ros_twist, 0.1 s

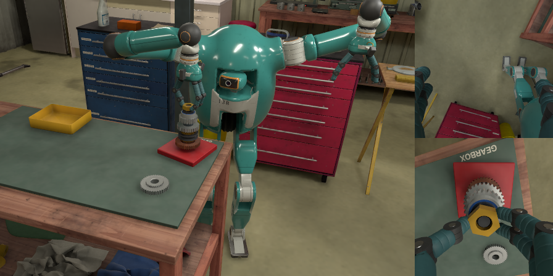R 434 -186 197, 0 0 -100, 50 86 0, 29, tips 0 -24 146, 12 22 146, -12 22 147. L 327 404 279, -1 0 -100, 0 -100 0, 126, tips 0 75 145, 12 -74 147, -12 -74 147. Base. Camera 1592 -148 698, -88 2 -48, 0 100 4

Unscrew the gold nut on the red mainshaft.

right_twist: {linear: {x: 0.000, y: 0.000, z: 0.000}, angular: {x: 0.00, y: 0.00, z: -0.21}}
right_gripper: {position: 0.031}
right_thumb: {thumb_x: 0.000, thumb_y: -0.027, thumb_z: 0.005}
right_index: {index_x: 0.000, index_y: 0.022, index_z: 0.005}
right_middle: {middle_x: 0.000, middle_y: 0.022, middle_z: 0.005}
left_twist: {linear: {x: 0.000, y: 0.000, z: 0.000}, angular: {x: 0.00, y: 0.00, z: 0.00}}
left_gripper: {position: 0.126}
left_thumb: {thumb_x: 0.000, thumb_y: 0.000, thumb_z: 0.000}
left_index: {index_x: 0.000, index_y: 0.000, index_z: 0.000}
left_middle: {middle_x: 0.000, middle_y: 0.000, middle_z: 0.000}
cmd_vel: {linear: {x: 0.000, y: 0.000}, angular: {z: 0.00}}
